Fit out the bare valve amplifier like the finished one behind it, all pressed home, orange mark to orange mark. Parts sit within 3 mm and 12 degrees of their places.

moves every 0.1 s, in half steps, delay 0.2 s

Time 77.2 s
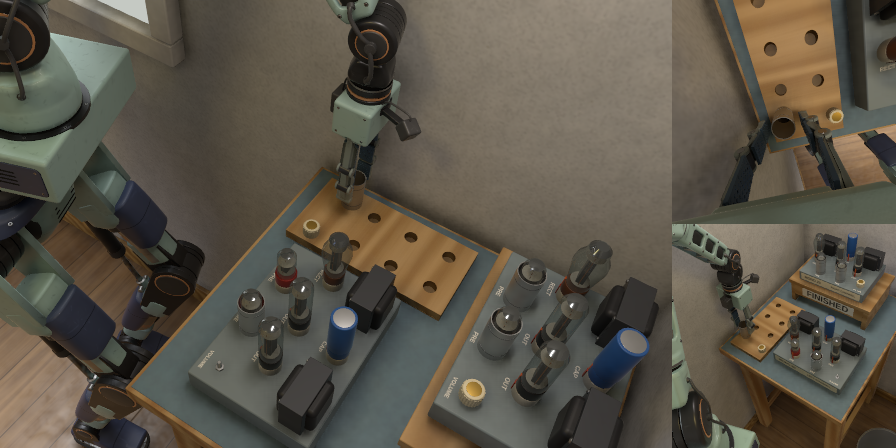C551 R521693424500600500448499414053e463558438

hold
R500500500500500500460
R500500500500500500460
R500500500500500500460
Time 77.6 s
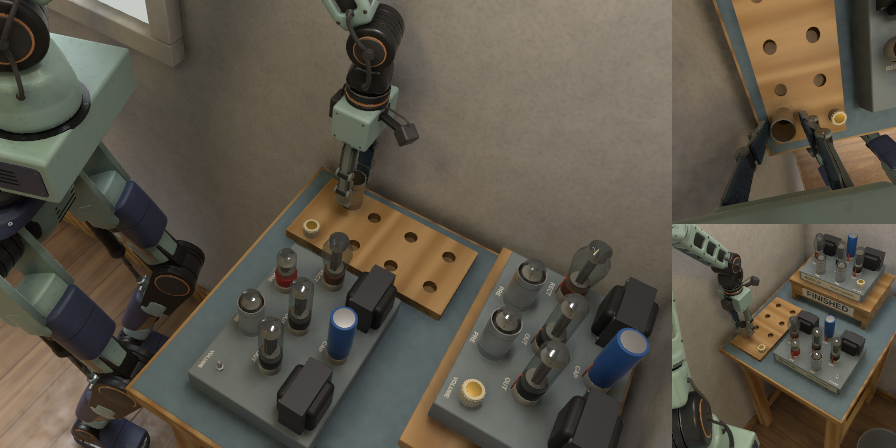C551 R521695424500600500448499414053e464558438

R500500500500500500460
R500500500500500500464
hold
hold
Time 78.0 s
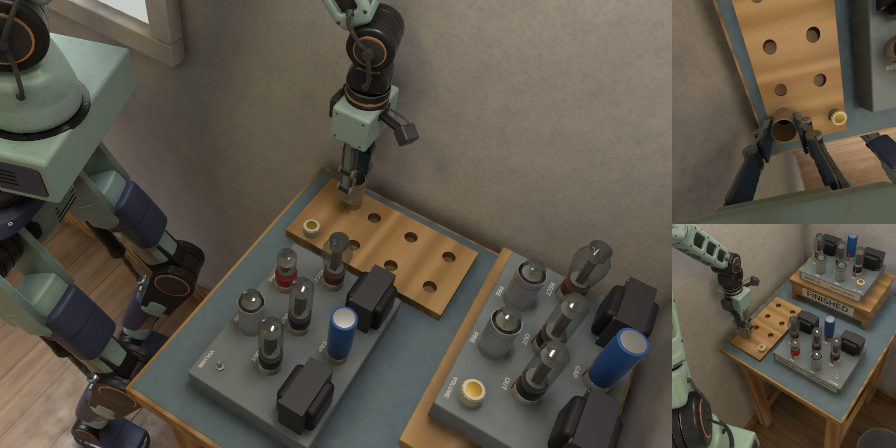C551 R521695425500600500448499414035e464558438

hold
R499486497
R498470495
R490448481
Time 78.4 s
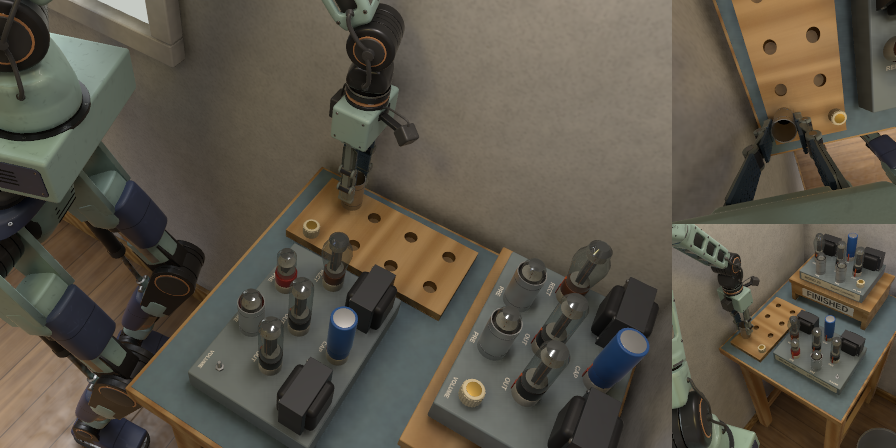C551 R521695425500600500448499414035e464558438

R479430463
R469426444
R462430429
R458438422
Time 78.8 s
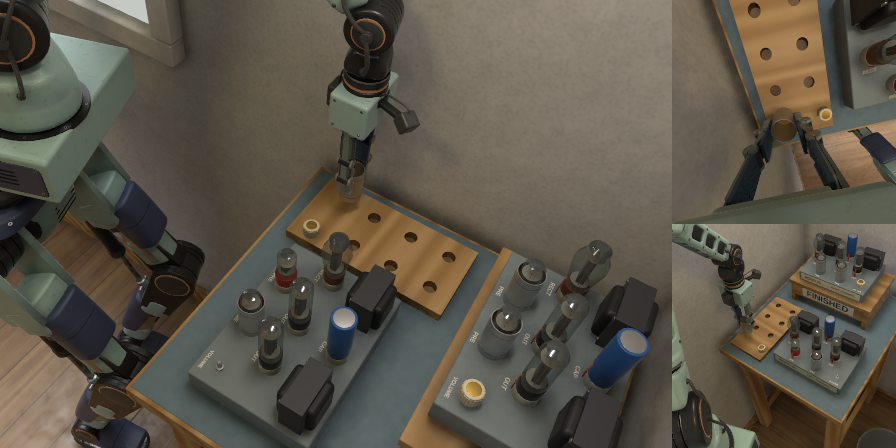C551 R519684420500600500448500414035e458552435

R454442418
R454444418
R456446419
R456446419
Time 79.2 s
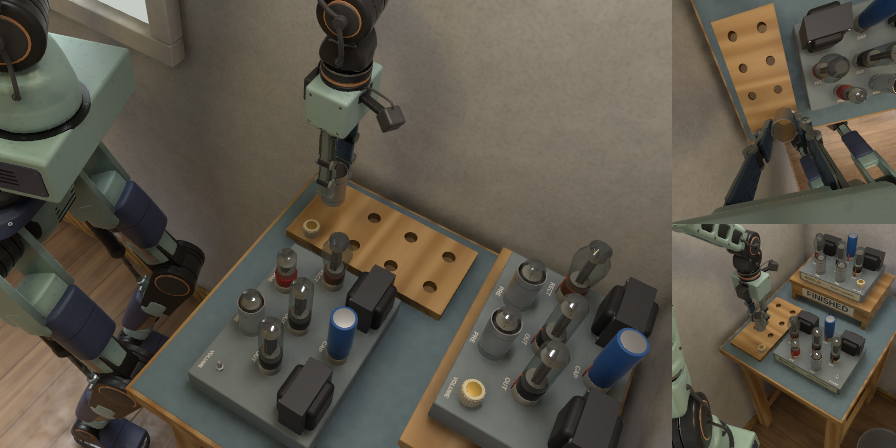C551 R510670404500600500449500414035e446544427

R456450419
R460464428
R470488442
R482524463
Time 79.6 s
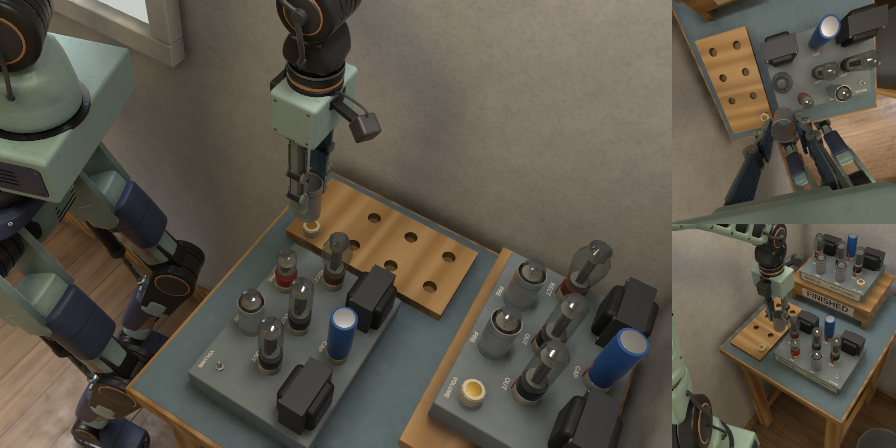C551 R500659387500600500449500414035e436539421

R489558478e538516498
R496582491
R501586498
R500566500
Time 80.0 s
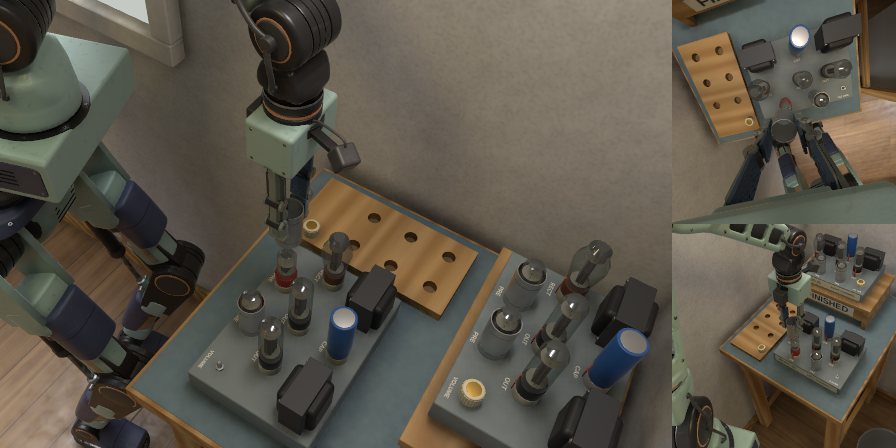C551 R495663378500600501448500414035e438540419

R500540500
R500518500
hold
hold
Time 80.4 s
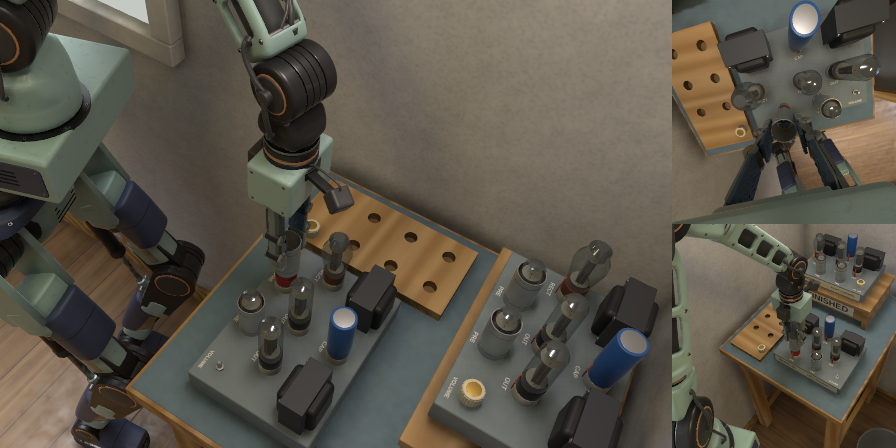C551 R495677377499600500448500414035e447545417

hold
R500500500
R498504499
R499508497
R499510497
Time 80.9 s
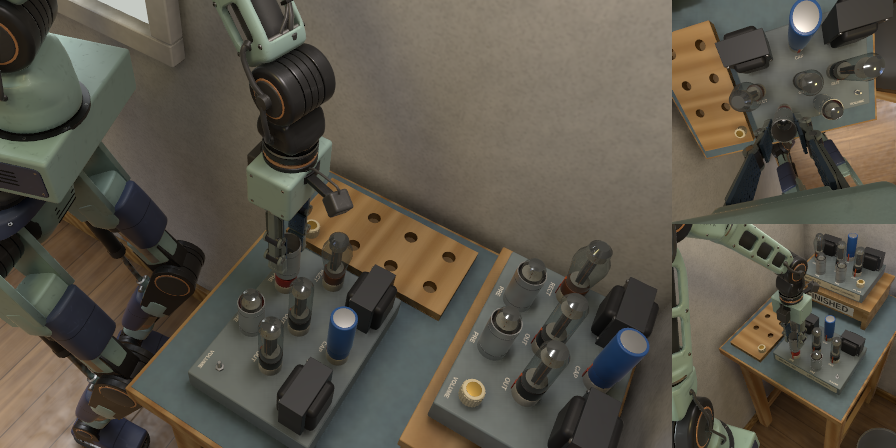C551 R495678377500600500448500414035e448545417

R500512500
R499512502
R500512500
R500512500
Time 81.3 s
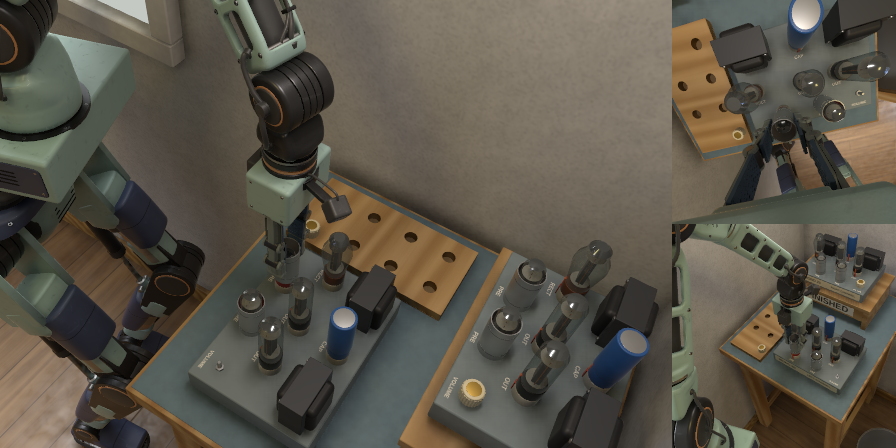C551 R495680377500600500448500414035e449546416

R500510500
R500510500
R500512500
R500512500
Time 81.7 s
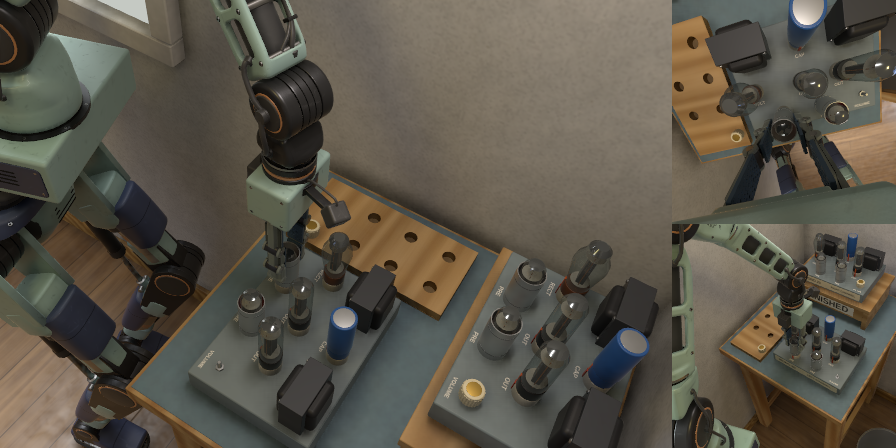C551 R495683377500600500448500414035e451547416

R500510500
R500510500
R500512500
R500512500
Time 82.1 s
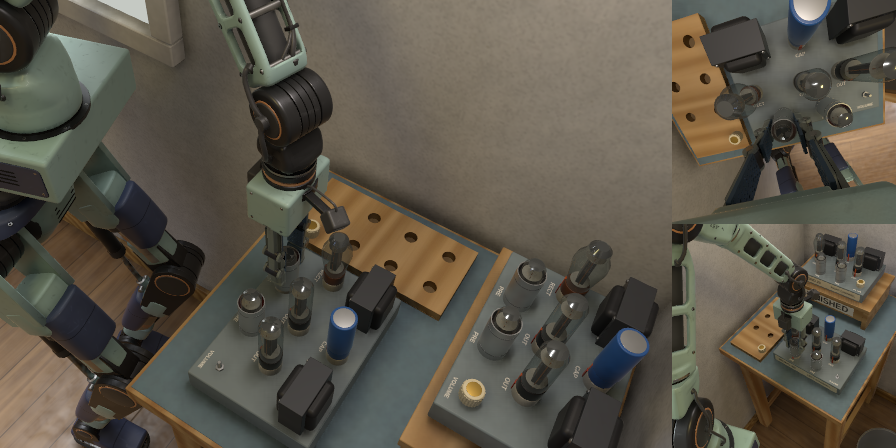C551 R495685377500600500448500414035e452548415

R500512500
R500512500
R500510500
R500500500
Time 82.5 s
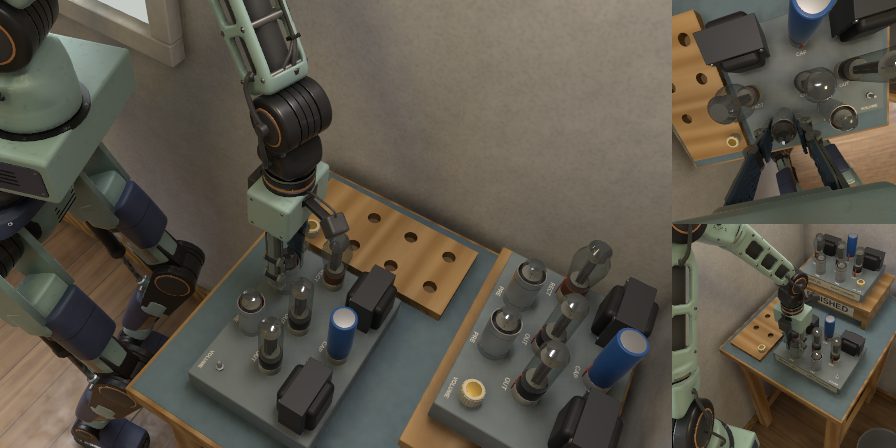C551 R495688377500600500448500414035e454549415

hold
hold
hold
hold
hold
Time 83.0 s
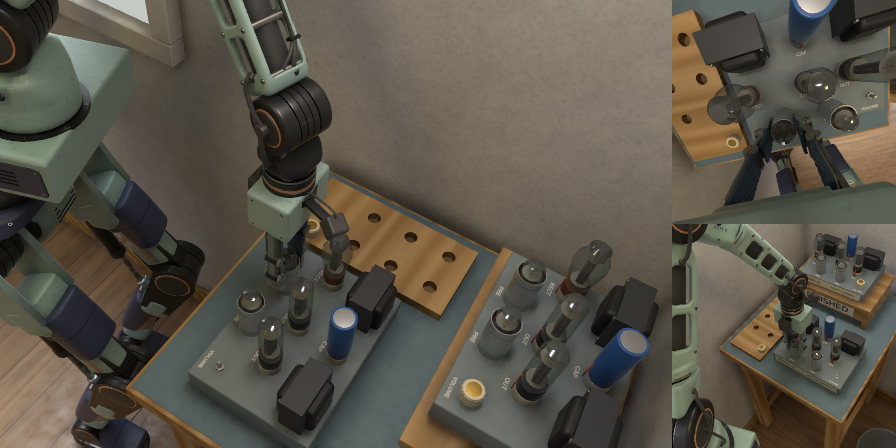C551 R495688377500600500448500414035e454549414

R500500500500500500515
hold
hold
hold
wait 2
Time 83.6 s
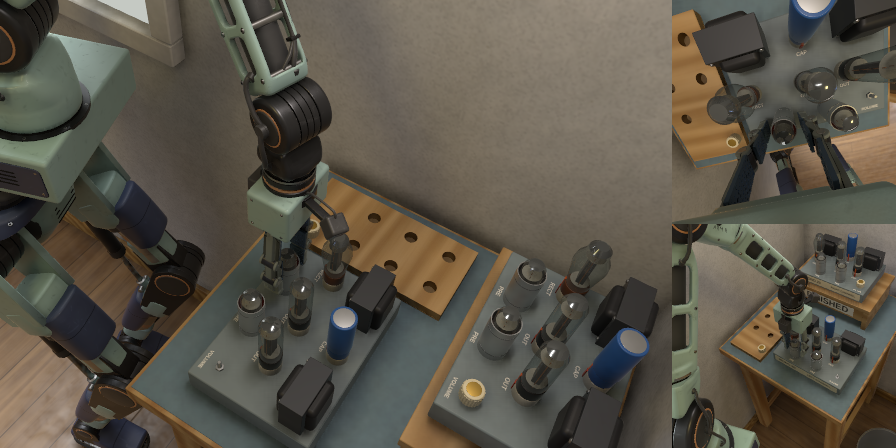C551 R495688377500600500448500414050e454549415

R500486500
R500468500
R500440500
R500420504
R502414513
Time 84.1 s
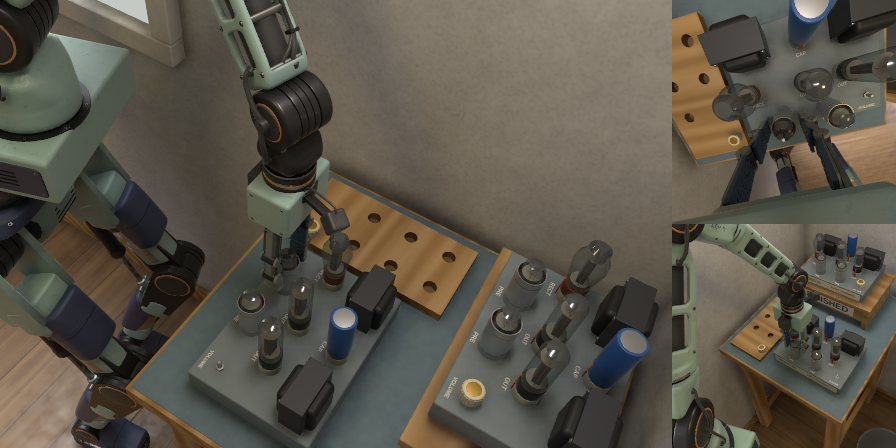C551 R495684377500600500448500414050e452548415

R507426524
R514458542
R517496560500500500496
R522530576
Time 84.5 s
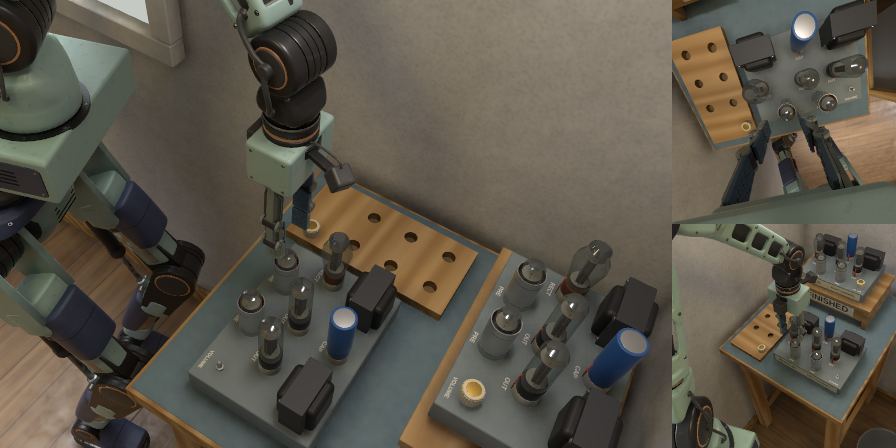C551 R496668380500600500448500414050e440541419

R526550585502500501495
R527568583
R523576574
R517582557
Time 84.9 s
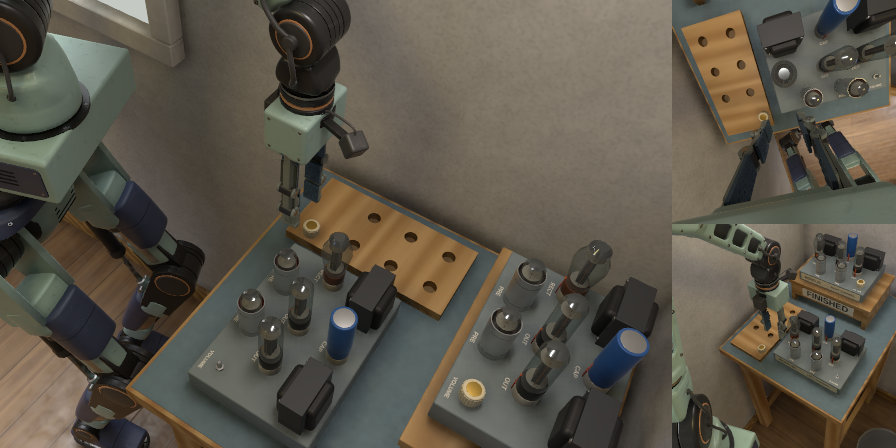C551 R500672395500600500448500414044e442542424

R510580535
R504564518
R501542507
R500518500
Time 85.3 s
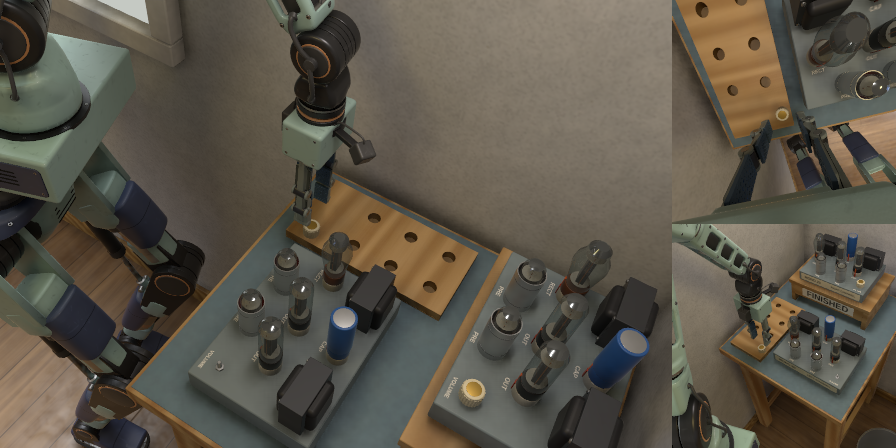C551 R504689407499600500448499414044e454549428

hold
hold
hold
R500506500
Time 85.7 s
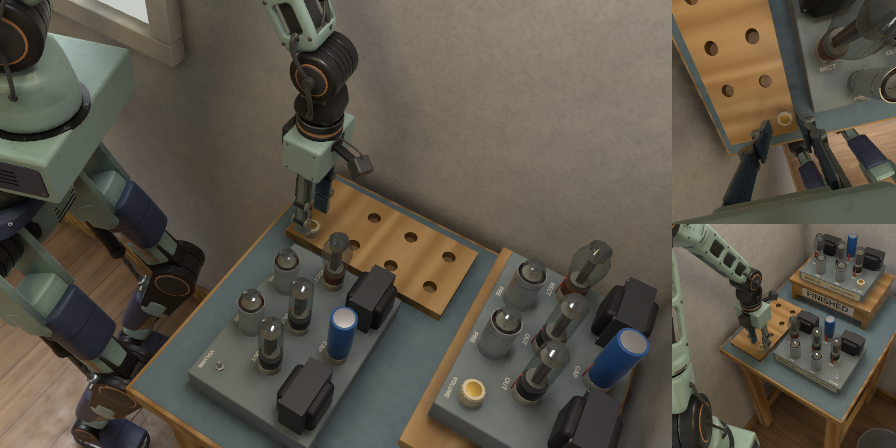C551 R504694408500600500448500414044e458552428

R501512498500498500500
R501522498500496500500
R501528498500494500500
R501526498500494500500
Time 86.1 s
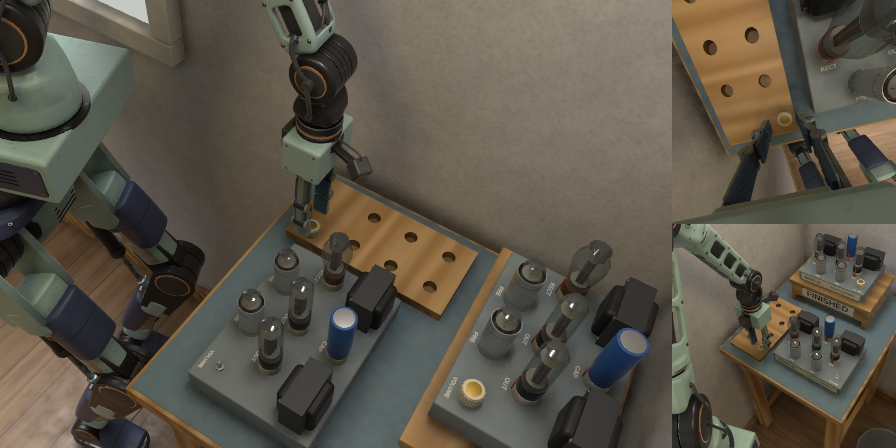C551 R504696408500600500449500414044e459552427

R501518498
hold
hold
hold
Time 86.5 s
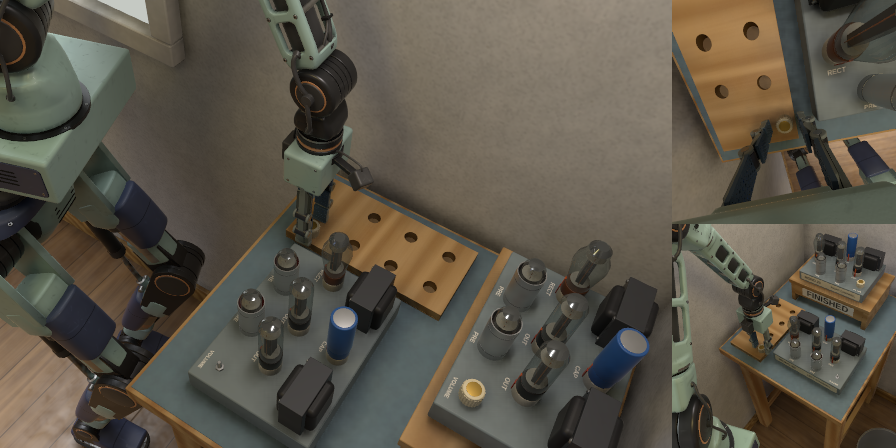C551 R504701407500600500452500412044e463555426

R500500500500500500460
R500500500500500500460
R500500500500500500460
R500500500500500500468
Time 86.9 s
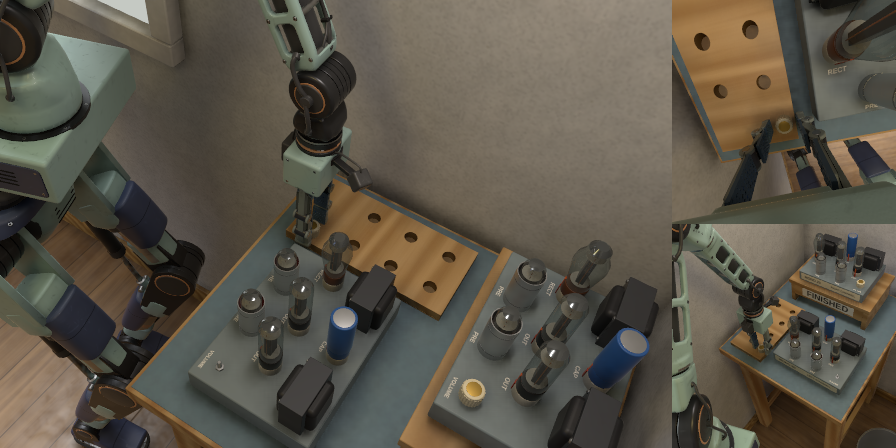C551 R504701407500600500452500412038e463555426

hold
hold
hold
hold
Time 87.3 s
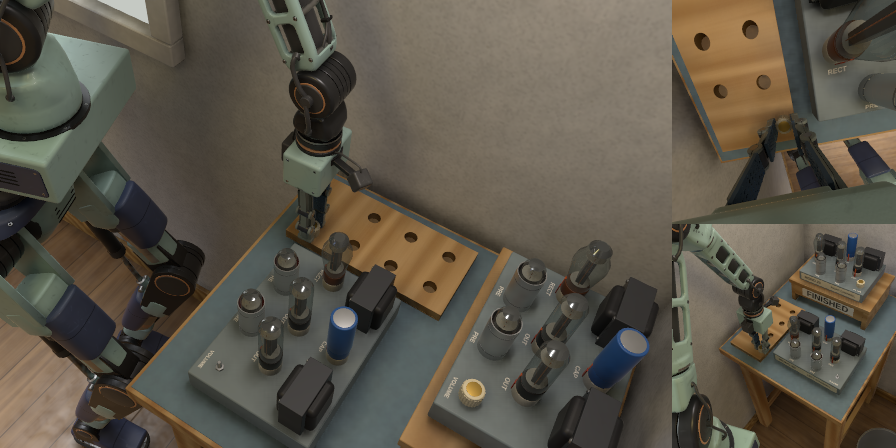C551 R504701407500600500452500412024e463555426

R500488500
R498470499
R496444495
R495422488e448462512
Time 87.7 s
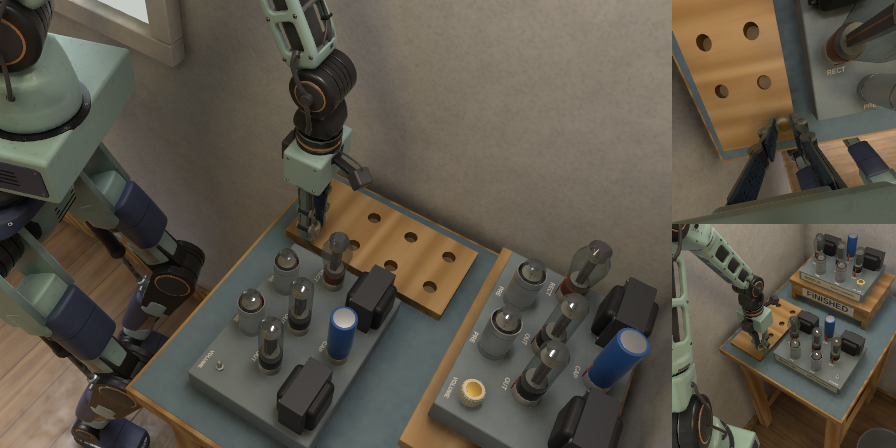C551 R504699407500600500452500412024e462555426

R488410475
R483410461
R473418442
R467430427
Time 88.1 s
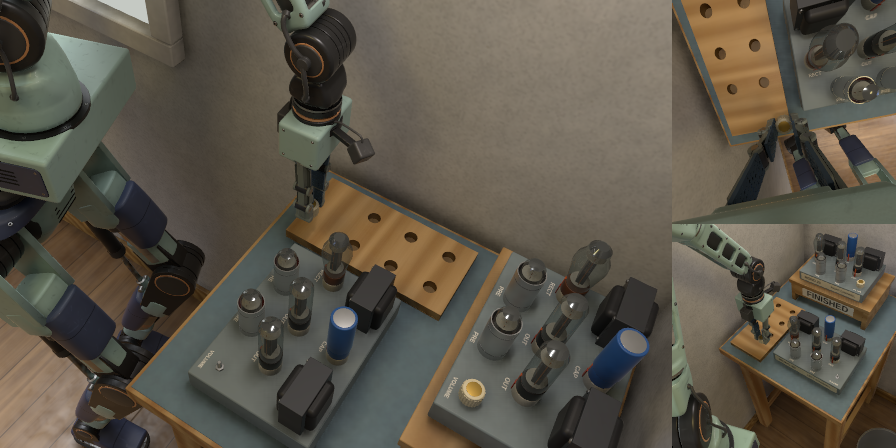C551 R502682404500600500452500412024e451547427

R461450417
R459464409
R456478405
R456488402497500501500
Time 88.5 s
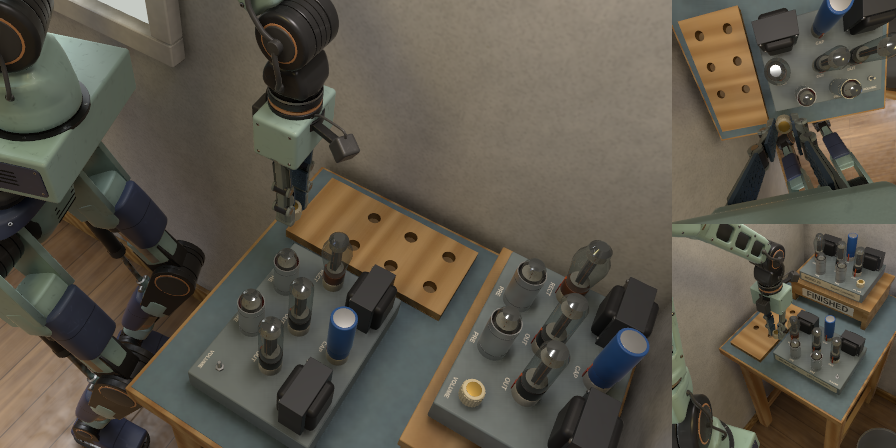C551 R495669388500600501452501412024e439541422

R457496403
R456500402
R456506402
R456516405
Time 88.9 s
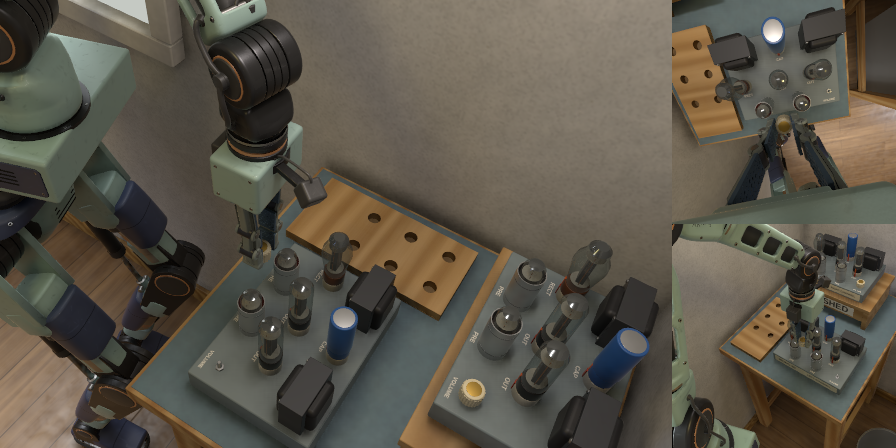C551 R486666367500600500452501412024e437540415

R461538417
R470562431
R480578453
R489578474
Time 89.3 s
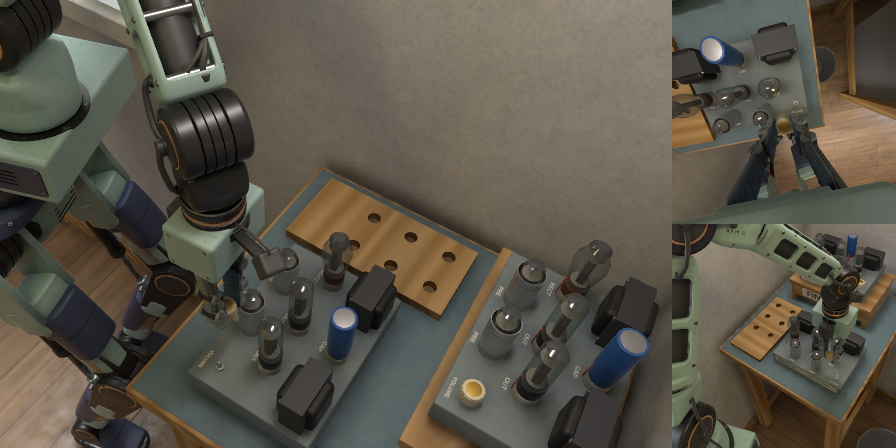C551 R477672348500600501452501412024e441543406

R495560488
R499538497
R500518500e513510498
hold
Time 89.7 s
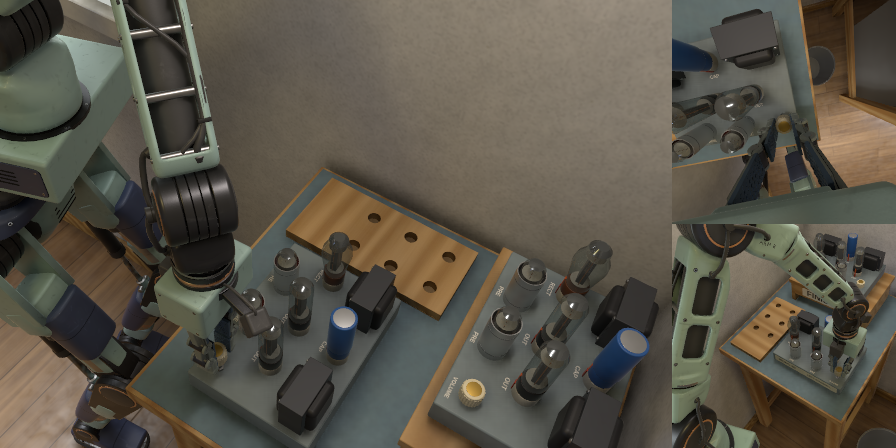C551 R474687343500600500452500412024e450550396

hold
hold
R501502503
R503504506
R503508506
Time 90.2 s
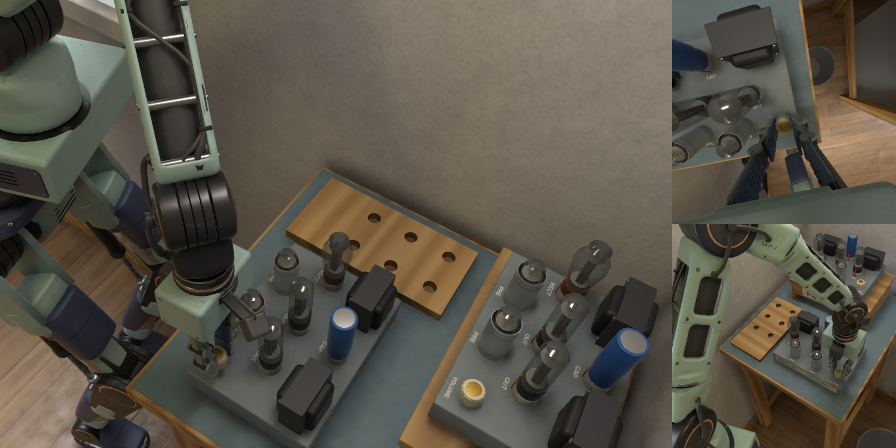C551 R474688343500600500452500412024e451552396

R501510503
R500512500
R501512498
R500512500
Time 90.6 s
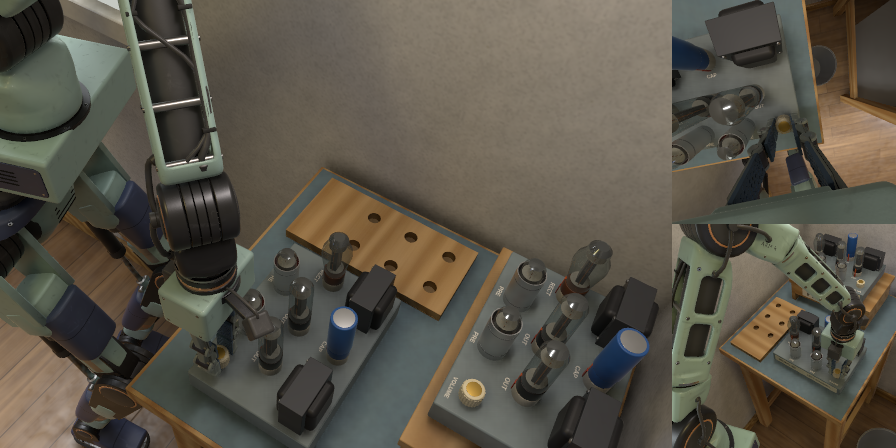C551 R475690344500600500452500412024e452552396

R499514502
R499512502
R499512502
R499514502
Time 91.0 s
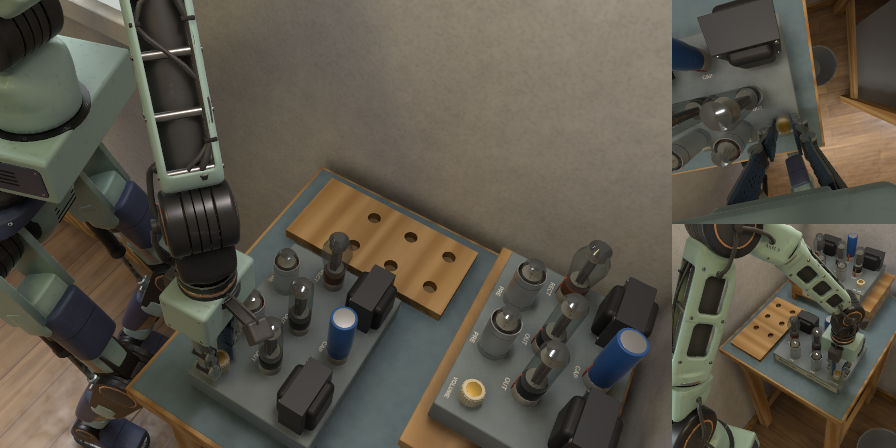C551 R475692344500600500452500412024e453554394

R499518502
R499524502
R499526502
R501532503
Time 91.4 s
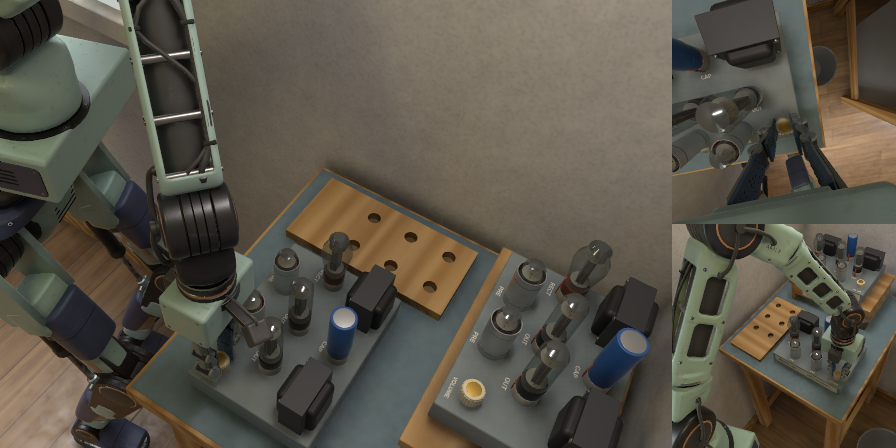C551 R475693343500600500452500412024e453554394

R501502498
R500498500
R500498500
hold
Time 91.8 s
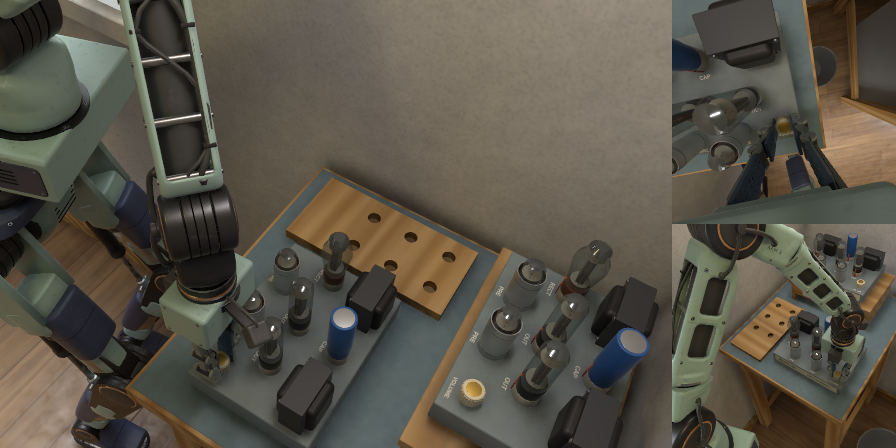C551 R475694343500600500452500412024e453554394

hold
hold
R499498502
R499496502
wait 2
R500500500
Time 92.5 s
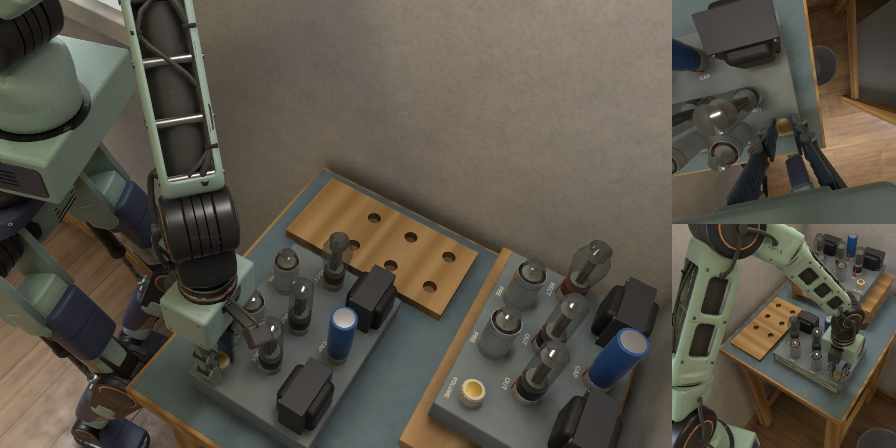C551 R475694343500600500452500412024e453554394

hold
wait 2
R500500500500500500516
hold
hold
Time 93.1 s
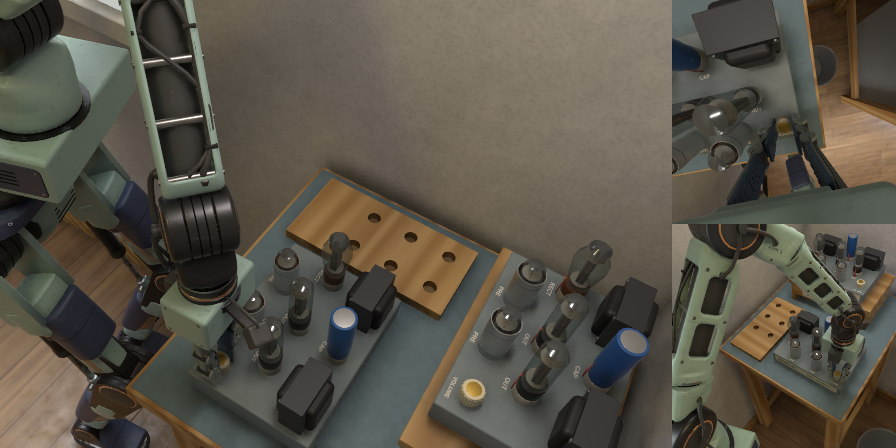C551 R475694343500600500452500412024e453554393

hold
hold
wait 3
R499486502
R498468504
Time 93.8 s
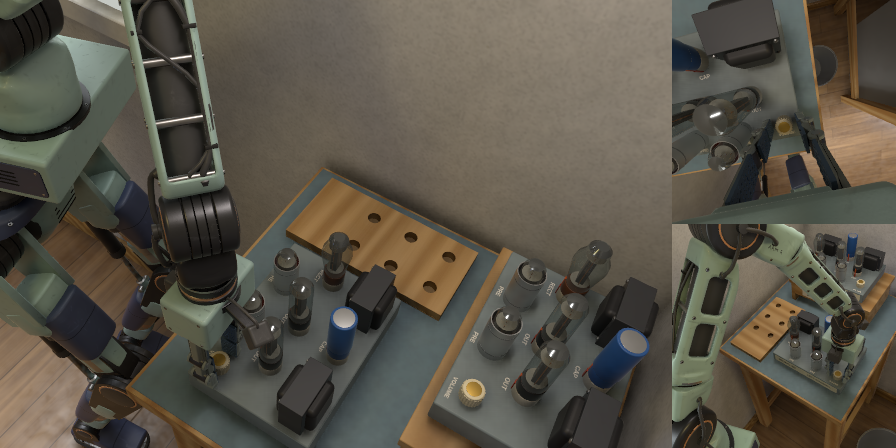C551 R475694343500600500452500412040e453554393

R498444504
R497426505
R494412519
R488410534
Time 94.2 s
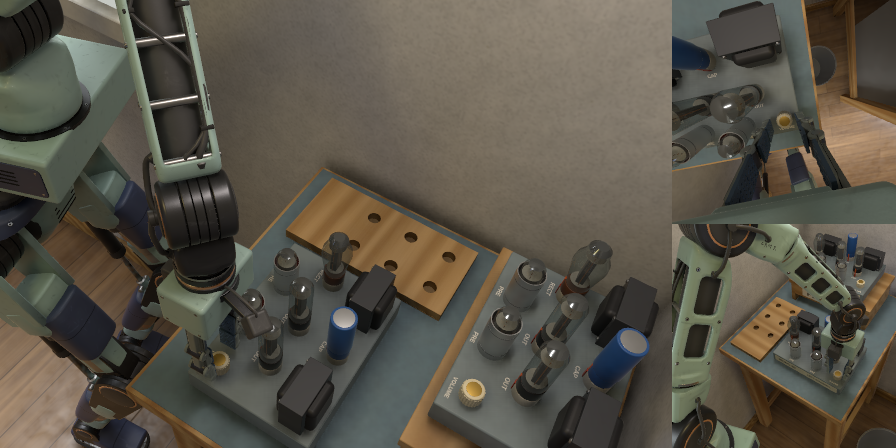C551 R475687344500600500452500412040e450551397

R482420554
R476434569
R474446572
R477454567
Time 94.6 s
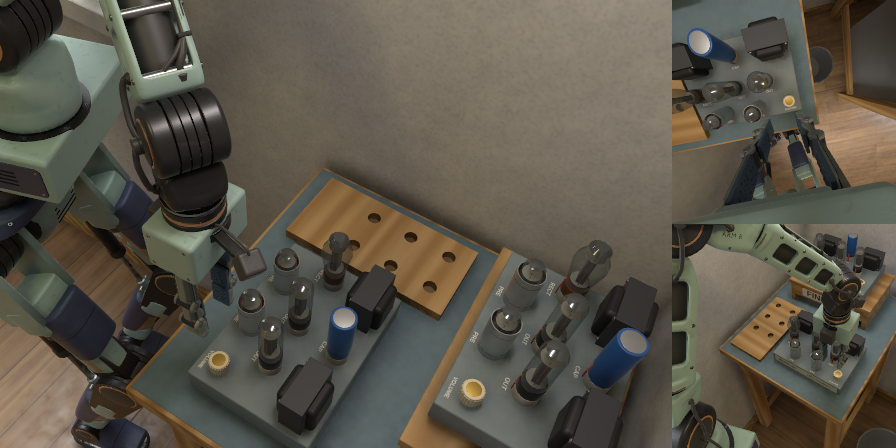C551 R472668351501600500452500412040e436541408

R483468548
R490480531
R497490514
hold
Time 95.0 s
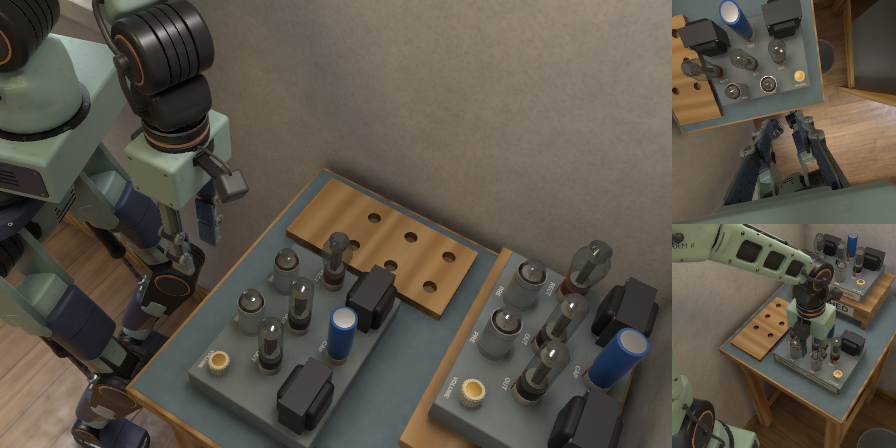C551 R468658364501600499452500412040e419535415

hold
hold
hold
hold
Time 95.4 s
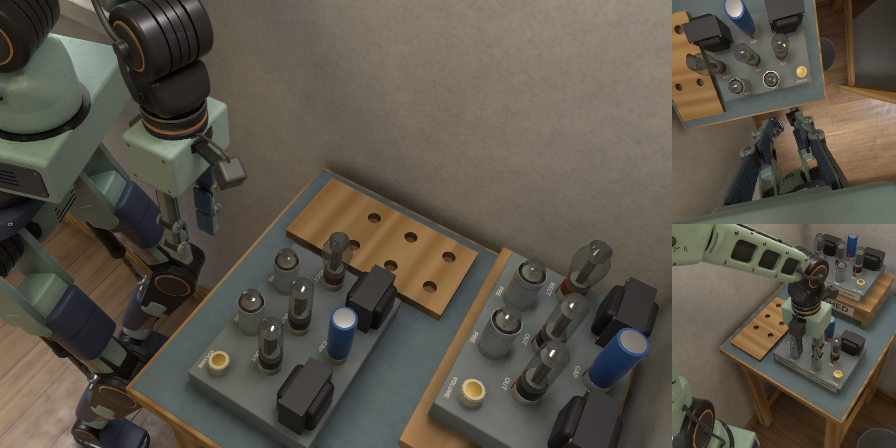C551 R467657366500600500452500412040e416535416

hold
hold
hold
hold
